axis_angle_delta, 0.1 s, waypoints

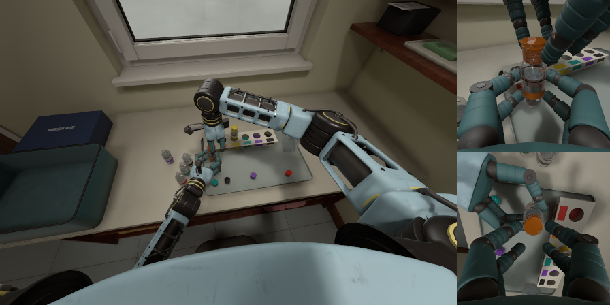R 474 -10 133, 0 0 -100, 99 16 0, 29, tips 19 -23 131, 19 23 131, -19 21 131, -19 -21 131. L 467 12 72, 89 -41 -21, -42 -91 -1, 25, tips 18 21 130, 19 -21 131, -19 -22 130, -19 21 130. Base. Head -8 56. Camera 123 -10 604, 55 -8 -83, -14 -99 0

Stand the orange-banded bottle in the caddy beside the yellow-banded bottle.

right position: 1.5 1.2 0.0; rotation: -0.01 0.00 1.00 60.7; gripper: 2.8; thumb: 0.0 0.1 0.0; index: 0.0 0.0 0.0; middle: 0.0 0.2 0.0; ring: 0.0 -0.1 0.0
left position: 0.0 -0.1 0.0; rotation: -1.00 0.03 -0.02 0.9; gripper: 1.0; thumb: 0.0 -1.6 -0.6; index: 0.0 2.5 -1.1; middle: 0.0 2.5 -1.0; ring: 0.0 -2.3 -1.0
base: 0.0 0.0 0.0
head: -0.3 -0.3
